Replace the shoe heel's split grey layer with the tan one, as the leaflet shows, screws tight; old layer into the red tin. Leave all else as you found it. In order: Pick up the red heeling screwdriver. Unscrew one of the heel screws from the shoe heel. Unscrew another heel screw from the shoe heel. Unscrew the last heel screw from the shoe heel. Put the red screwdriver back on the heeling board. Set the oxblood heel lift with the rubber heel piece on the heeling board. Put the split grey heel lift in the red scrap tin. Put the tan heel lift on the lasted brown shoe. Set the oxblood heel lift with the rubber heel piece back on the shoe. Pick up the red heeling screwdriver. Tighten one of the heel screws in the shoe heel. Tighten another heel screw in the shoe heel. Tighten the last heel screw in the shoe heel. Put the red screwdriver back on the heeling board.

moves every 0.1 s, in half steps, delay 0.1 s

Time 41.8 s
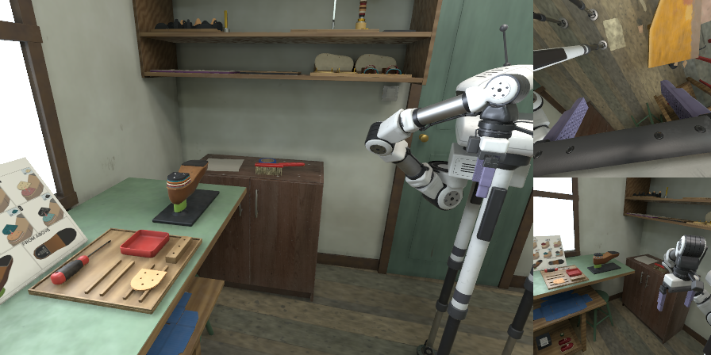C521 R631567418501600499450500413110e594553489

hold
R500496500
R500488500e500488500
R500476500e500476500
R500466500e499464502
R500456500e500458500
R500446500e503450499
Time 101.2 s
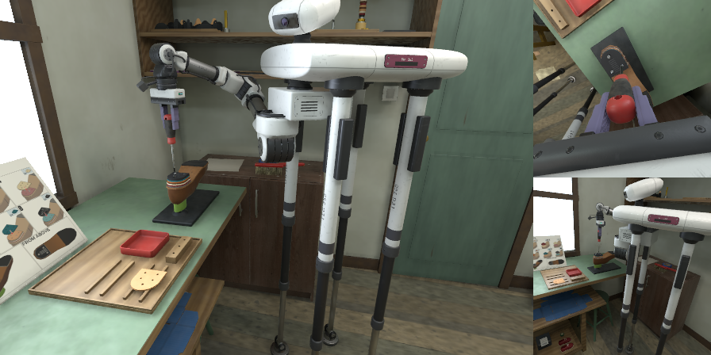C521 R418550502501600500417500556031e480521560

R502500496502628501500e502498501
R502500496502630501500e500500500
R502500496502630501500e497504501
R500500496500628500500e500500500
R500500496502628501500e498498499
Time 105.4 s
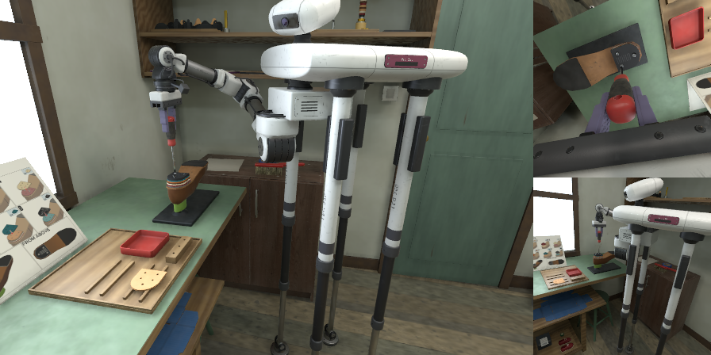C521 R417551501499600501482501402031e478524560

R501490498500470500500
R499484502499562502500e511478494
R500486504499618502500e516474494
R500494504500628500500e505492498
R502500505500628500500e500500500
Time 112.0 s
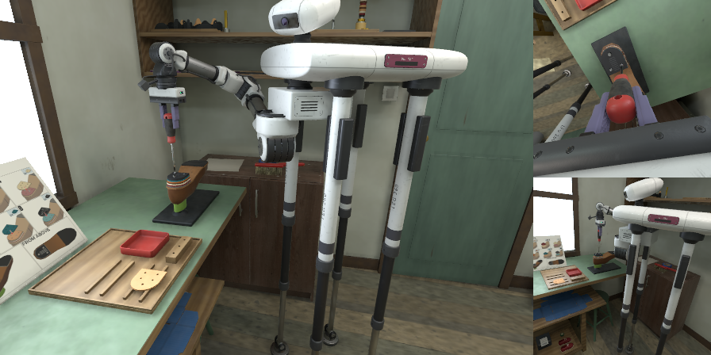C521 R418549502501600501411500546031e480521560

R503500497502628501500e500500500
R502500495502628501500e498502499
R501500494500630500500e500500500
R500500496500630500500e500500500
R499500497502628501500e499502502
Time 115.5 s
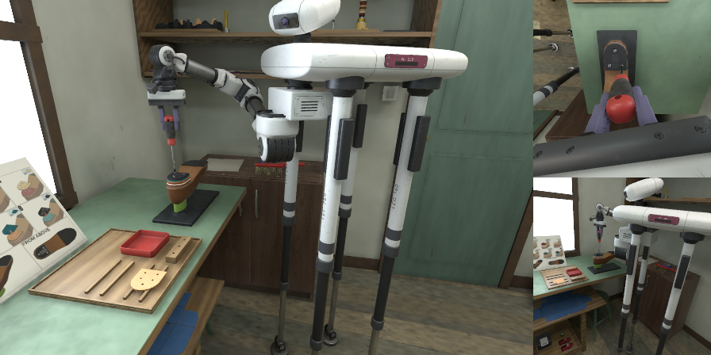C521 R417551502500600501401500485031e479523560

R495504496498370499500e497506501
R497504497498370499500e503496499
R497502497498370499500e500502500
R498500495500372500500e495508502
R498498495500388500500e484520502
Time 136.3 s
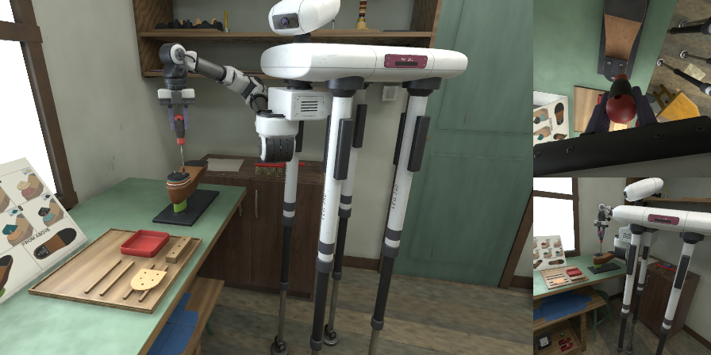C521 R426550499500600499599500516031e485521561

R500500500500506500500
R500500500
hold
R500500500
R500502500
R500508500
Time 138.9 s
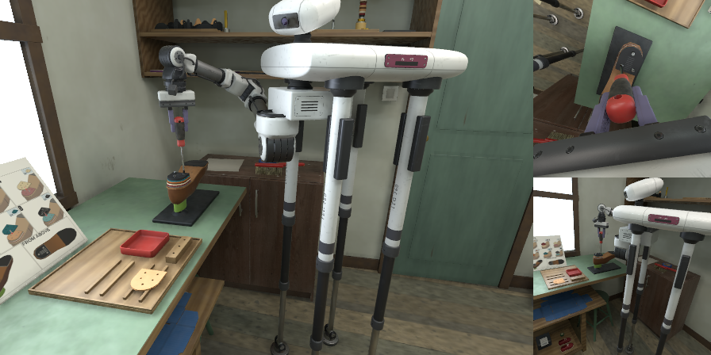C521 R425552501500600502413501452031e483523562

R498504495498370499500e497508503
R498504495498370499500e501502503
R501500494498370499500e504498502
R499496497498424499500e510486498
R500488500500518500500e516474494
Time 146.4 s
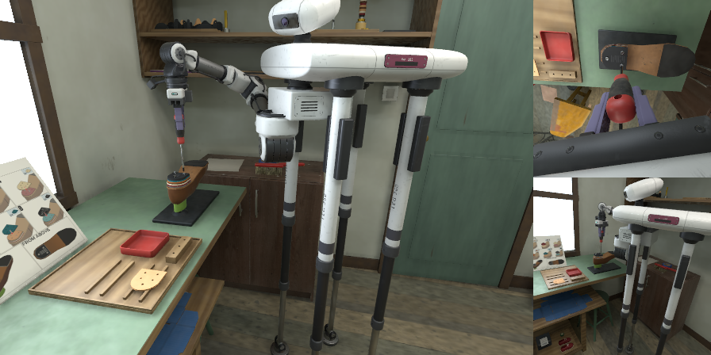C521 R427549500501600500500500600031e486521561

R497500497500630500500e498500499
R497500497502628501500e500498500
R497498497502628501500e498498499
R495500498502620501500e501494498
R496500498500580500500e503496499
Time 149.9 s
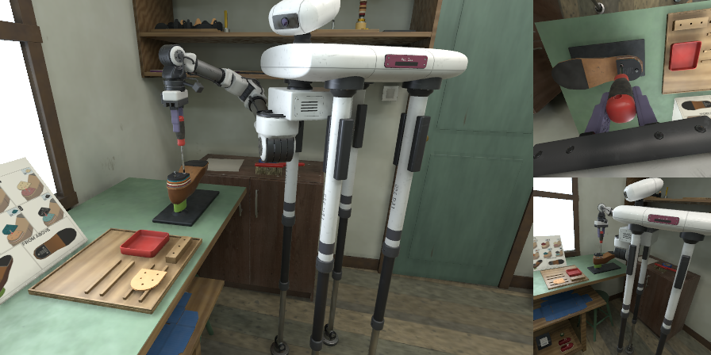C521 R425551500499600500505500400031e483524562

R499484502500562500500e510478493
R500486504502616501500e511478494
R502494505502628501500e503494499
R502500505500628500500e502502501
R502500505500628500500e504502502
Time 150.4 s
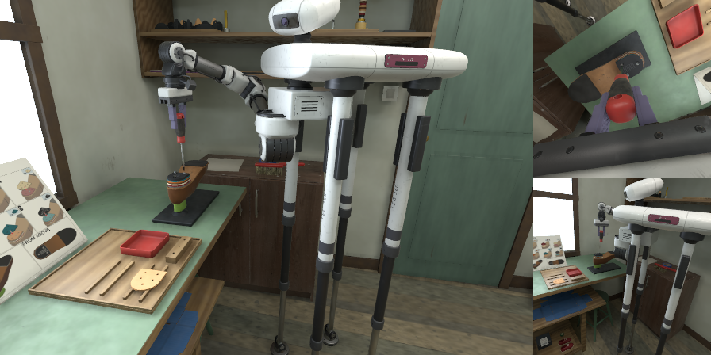C521 R425549500499600501445500416031e484521561

R505500504500628500500e502502501
R505500502502628501500e502500501
R506500501502628501500e502500501
R504500500502628501500e502500501
R505498498499630502500e502500501
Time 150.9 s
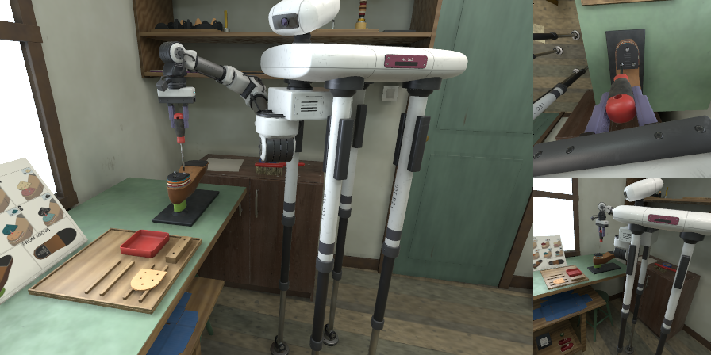C521 R426549501501600501401501512031e485521561

R505500498499630502500e502502501
R503500497500628500500e502500501
R502500496500628500500e501498498
R502498495502628501500e501496498
R502500495502628501500e501498498
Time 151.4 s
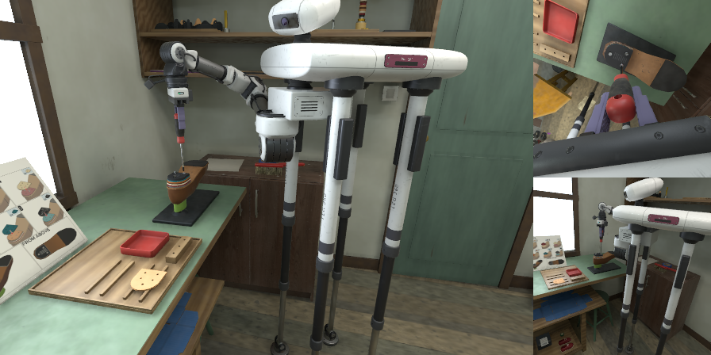C521 R427549500501600500467501594031e486521562

R501500494502628501500e498498499
R498500495500630500500e493506501
R497500497500630500500e493506501
R497500497500630500500e496504500
R495500498502628501500e498498499
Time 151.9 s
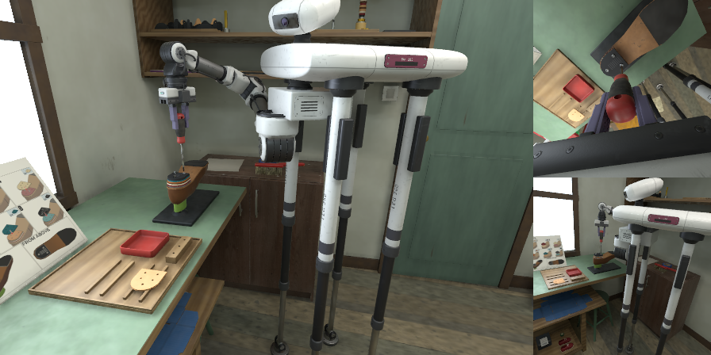C521 R427549499501600499571500571031e485521562

R495498498502620501500e499494497
R496500498500580500500
R500500500500534500500
hold
hold
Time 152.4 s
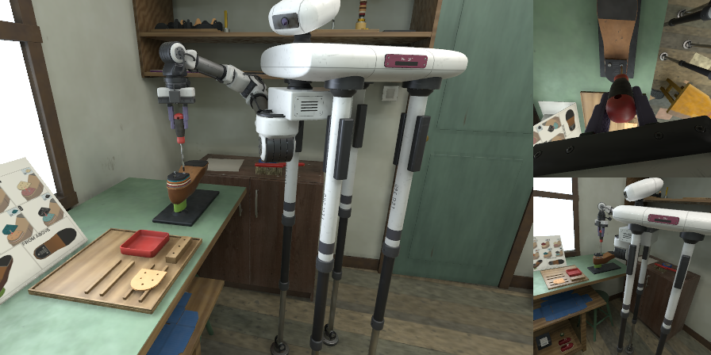C521 R426549499500600499600500509031e485520561

hold
R501500498
R501504498
R501510498
R501516498500492500500e493518506
R502512501500450500500e478536510
R504506502498404499500e481532509
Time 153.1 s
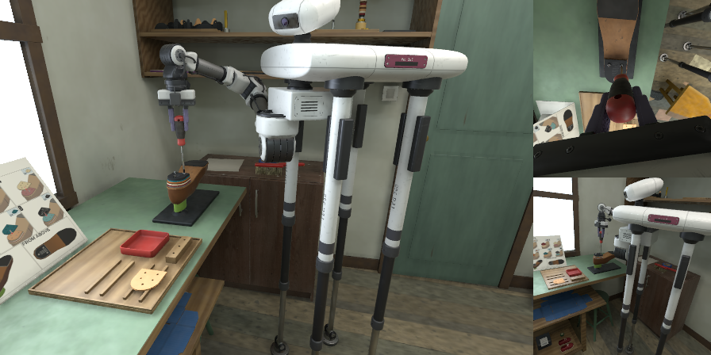C521 R427551498500600499599500514031e485521561

R503502503498378499500e493516506
R503502503498372499500e504502502
R503504503500370500500e504500500
R501504503500370500500e503498499
R500504504498370499500e502502501
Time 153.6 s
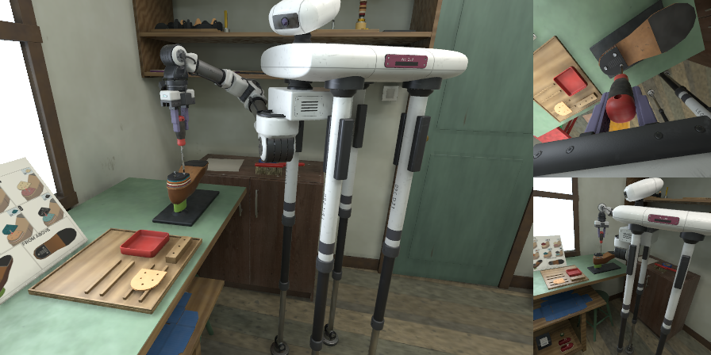C521 R428551499501600500537500593031e483525562

R498504505498370499500e501504503
R498504505498370499500e499506502
R497504503498370499500e504496500
R497504503498370499500e507494499
R495504502498370499500e504496500
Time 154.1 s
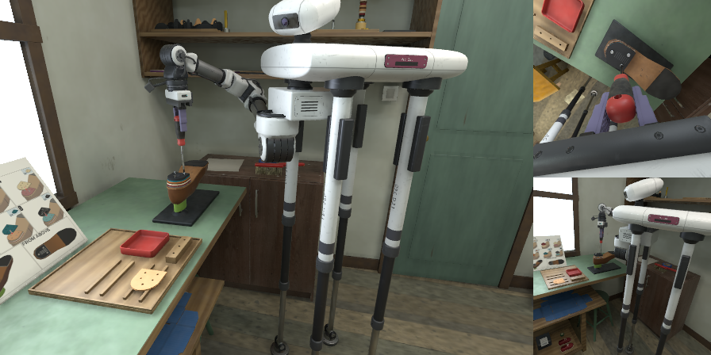C521 R427551501501600501432500574031e483525562

R495504502498370499500e502502501
R494504499498372499500e500500500
R494504499498372499500e502500501
R495504498498370499500e500498500
R495504498498370499500e500500500
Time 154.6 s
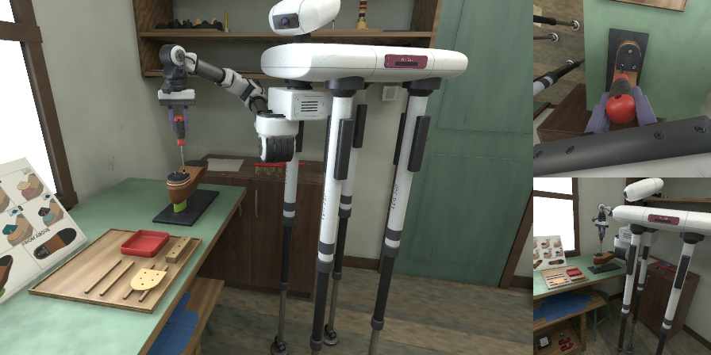C521 R426551501500600502404500472031e484523562

R495504496498370499500e498502499
R496504494498370499500e493508501
R498504495498370499500e492506499
R499500493498370499500e497502501
R500498496498386499500e494506499
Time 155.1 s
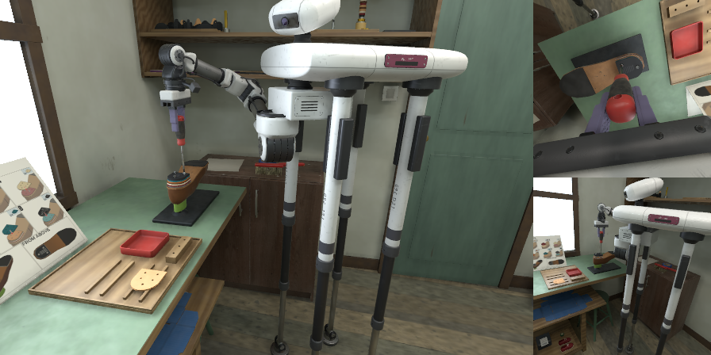C521 R425550500499600501484500401031e483524562

R501490498500470500500
R499484502500562500500e513478495
R500486504500618500500e511482496
R502494505499628502500e503498499
R502500505500628500500e502502501
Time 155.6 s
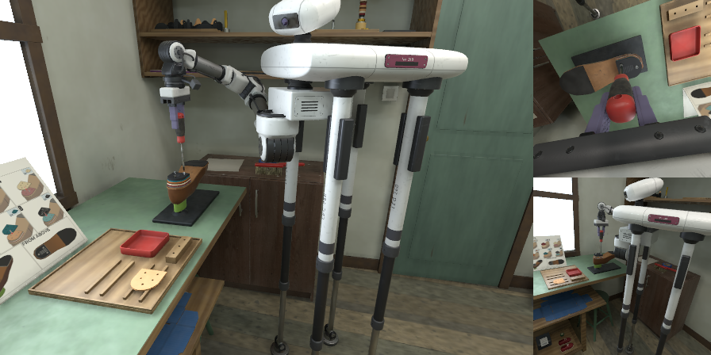C521 R425548500499600501466500406031e484521561

R505500504502628501500e502502501
R505500504502628501500e502500501
R505500502502628501500e500500500
R504500502500628500500e501502503
R504500500500628500500e502502501
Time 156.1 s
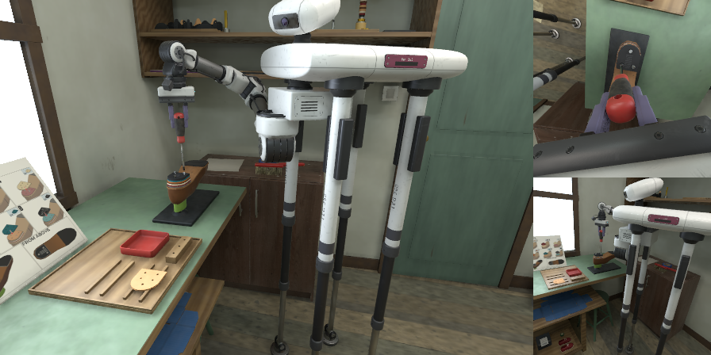C521 R426548501500600501401500489031e484521561

R505500498499630502500e504502502
R505500498502630501500e504500502
R503498497502628501500e502498501
R502500496502628501500e501496498
R502500495502628501500e503496499
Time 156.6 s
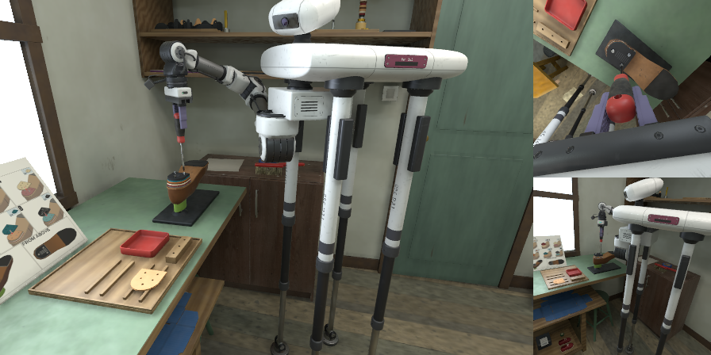C521 R427548500501600500447500585031e485521561

R502500495500630500500e502498501
R500498496499630502500e500500500
R498498495501628503500e500500500
R498500495502628501500e496500498
R498500495500628500500e494504499
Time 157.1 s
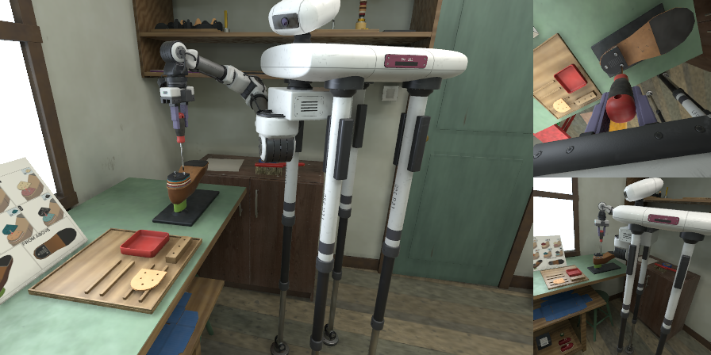C521 R427548499500600499553500585031e485521561

R495500496500630500500e494502499
R495500498500620500500e498500499
R496500498500580500500
R500500500e502500501
hold
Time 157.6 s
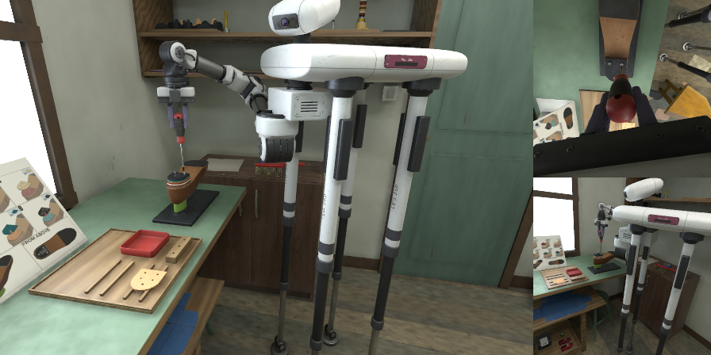C521 R426548498500600499599500510031e485521561

R500498500500500500500
hold
R500500500
R499502502
R501504503
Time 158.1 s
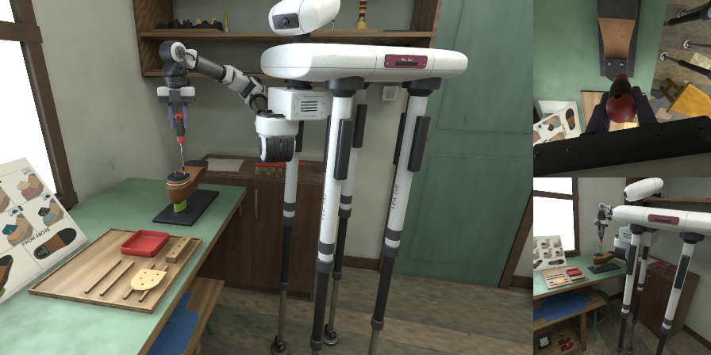C521 R426548498500600499600500510031e485521561

R501508503
R502514501
R500514500500474500500
R502508501500430500500e489518504
R504504502502392501500e495508502
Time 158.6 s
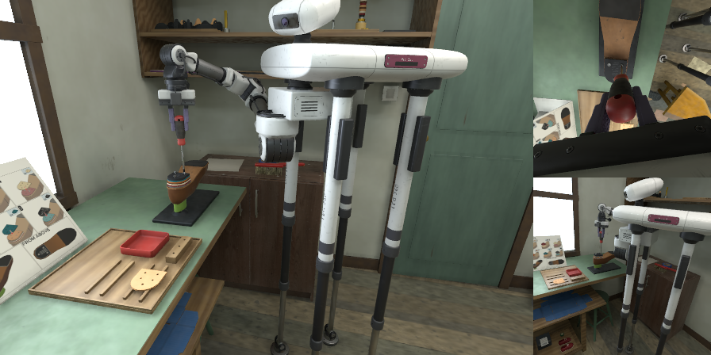C521 R427550499500600499598500521031e484523562

R504504502500378500500e504498500
R503504503500374500500e506498501
R502504505500374500500e504502502
R500504504500374500500e503504503
R499504506500376500500e502502501
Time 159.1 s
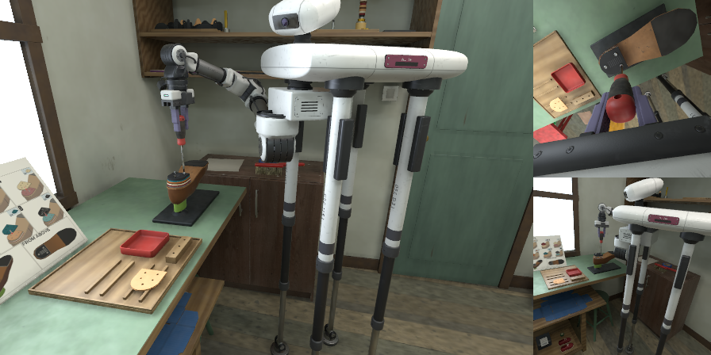C521 R428550499501600499531500595031e484523562

R498504505500376500500e504500502
R498504505498374499500e505500502
R496504505498374499500e504496500
R497504503500374500500e504496500
R495504502500374500500e495506502
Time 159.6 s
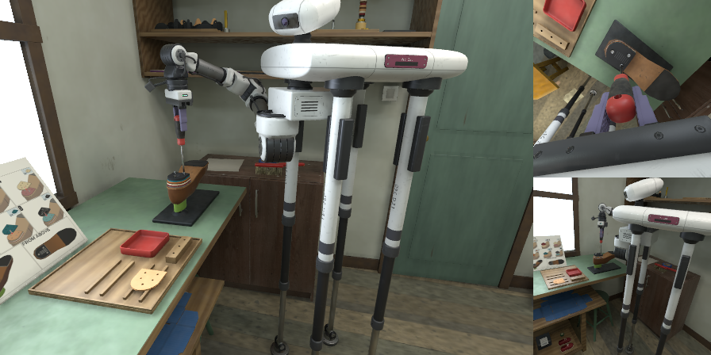C521 R427550501501600500431501572031e485523562

R496504500498374499500e493510501
R494504499498374499500e496506500
R494504499498374499500e501498498
R495504498498374499500e503494499
R495504498498376499500e496504500
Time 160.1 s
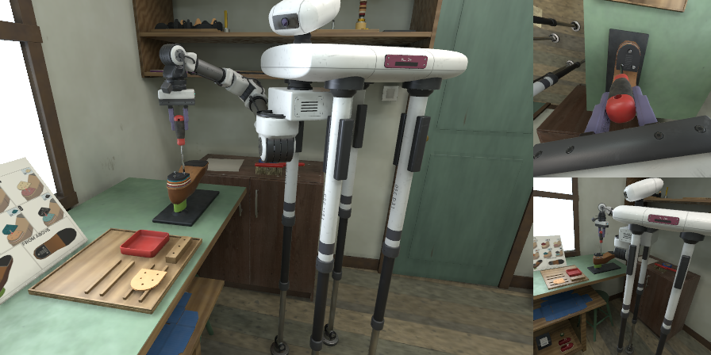C521 R426550501500600501404500472031e484523562

R497504497498376499500e493508501
R498504495498374499500e494504499
R498504495500374500500e498498499
R499504493501374498500e496498498
R501504494501374498500e484516502
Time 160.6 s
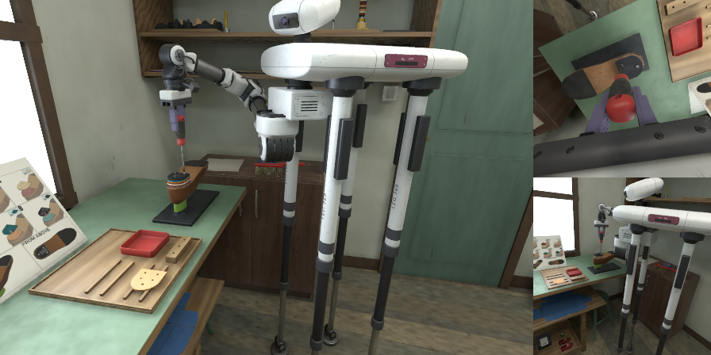C521 R425550500499600500478500402031e483524562

R501504494499374497500e486518502
R502502496498400499500e488518503
R501502498498446499500
hold
hold
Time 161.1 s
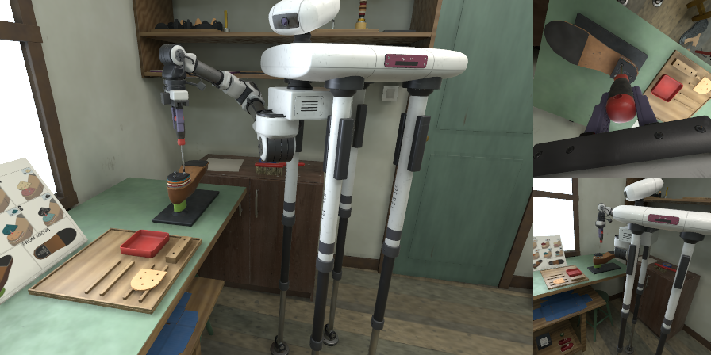C521 R425550499499600500553500415031e480527562

hold
R498484499500502500500
R497466497500506500500
R493466490500522500500
R488480482502540501500
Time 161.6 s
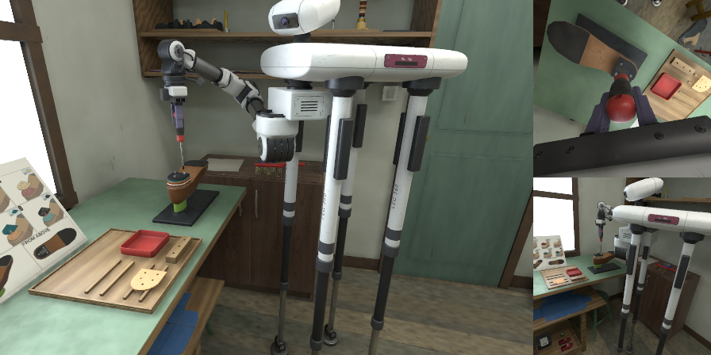C521 R425546499499600499551500414031e480525562

R477492472501566503500e476480480
R470498465501584503500e457494479
R466500459498596504500e447500476
R465500456500602504500e449494473
R465500456500604504500e449490466
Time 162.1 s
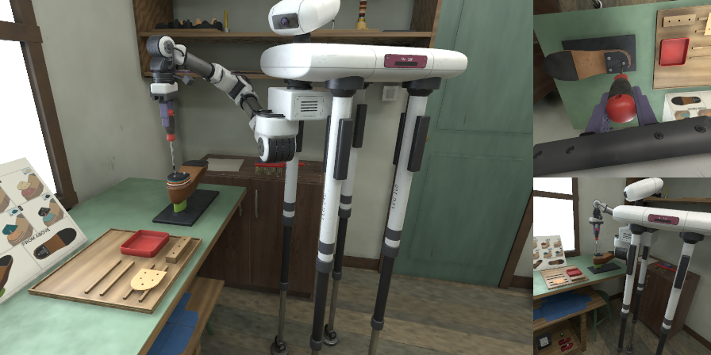C521 R418545491498600501488500401031e473520557

R463502455503606503500e450490465
R459506453503606503500e451484458
R457508450505604504500e451480454
R455510449506604505500e449482449
R456512446506602505500e455472443
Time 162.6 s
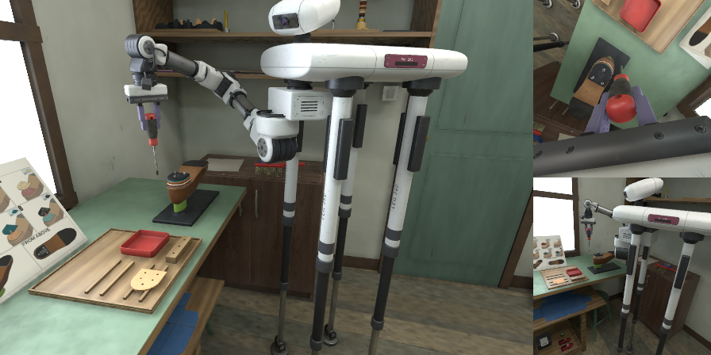C521 R408546479498600506414502449031e460517547

R454522440509596504500e452474435
R452532435514584504500e440490427
R451554423518558504500e426504415
R451572414522532501500
R452582411525514498500
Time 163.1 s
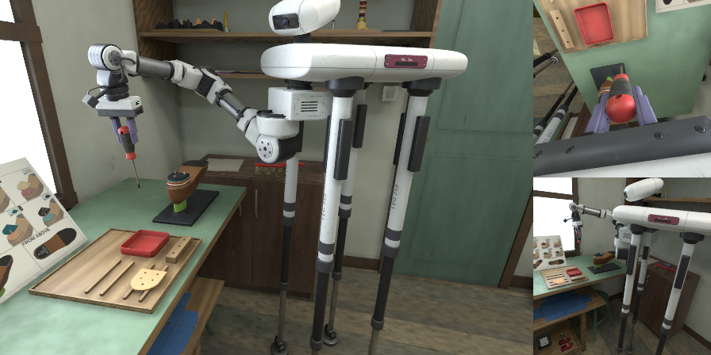C521 R396555462503599517401501516031e445513529

R452586411525504498500
R452588411525500498500
R454588412524498495500e445540368
R454584412524498495500e455546361
R456580417523498497500
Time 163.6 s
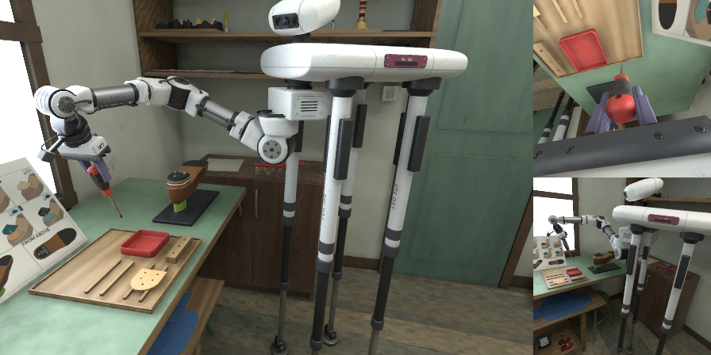C521 R384576440508592538402501520031e428520499

R465576436519498497500
R476572456514498498500
R486566467
R492566464e497532453
R491566452e502528442
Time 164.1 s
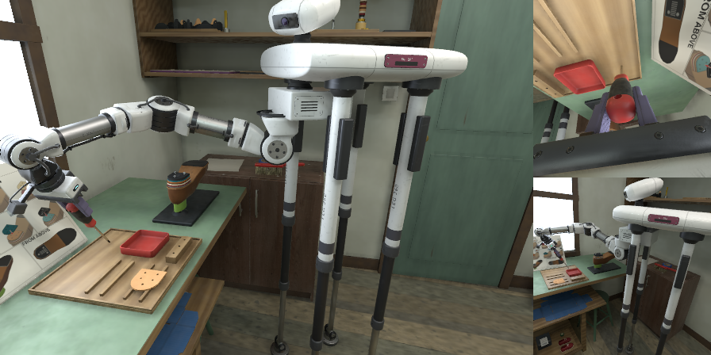C521 R377594426510586549402500520032e421534473

R488582440e503544435
R485602436
R486602452
R491590461
R495584472
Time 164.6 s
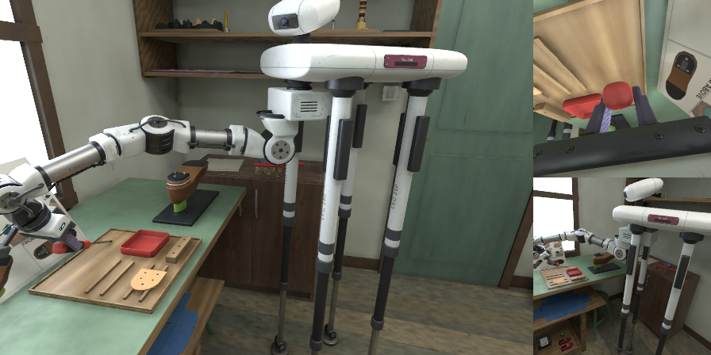C521 R375612413510586551402500520031e423545455

R496574480
R496558489496500500524
R496534494
hold
R498506499
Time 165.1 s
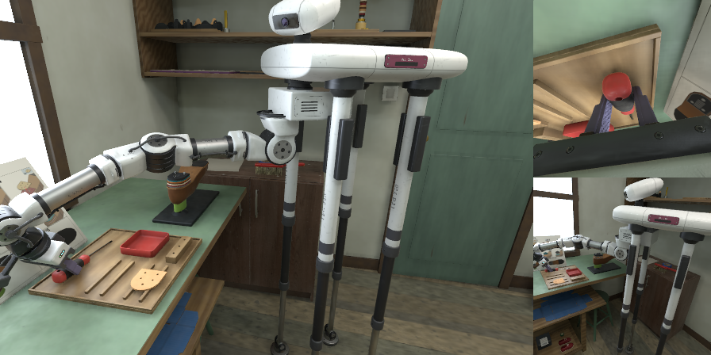C521 R374625409510586550402500520032e425556448

hold
hold
hold
hold
hold
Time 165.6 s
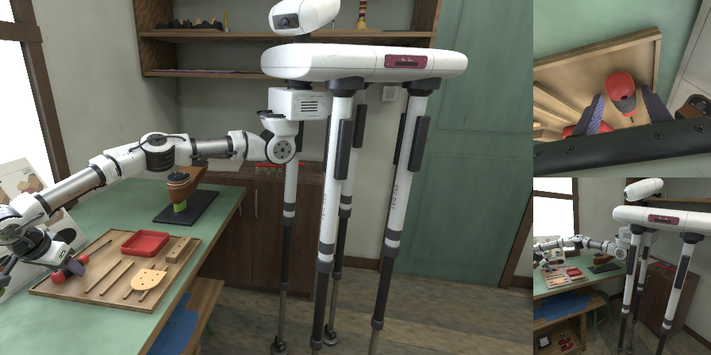C521 R374626409510587549402500520056e424556449

hold
R500482500
R500460500
R504432506497500501500
R511416516496500500523
R525414542490500502500
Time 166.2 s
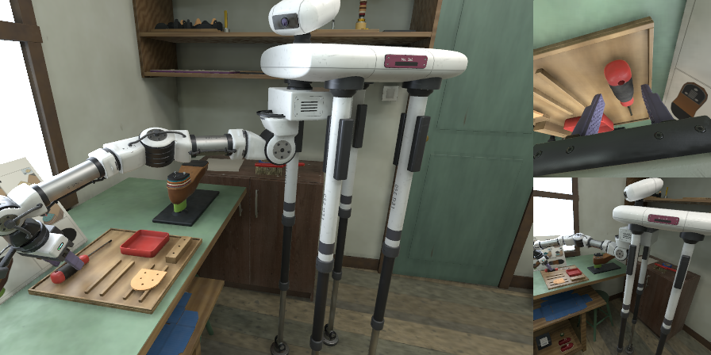C521 R374619409510587548402500520056e424552451

R541426564486500502500
R554440590481500503500
R563450600477500503500
R567458604475500502500
R568458603475500502500e536464669
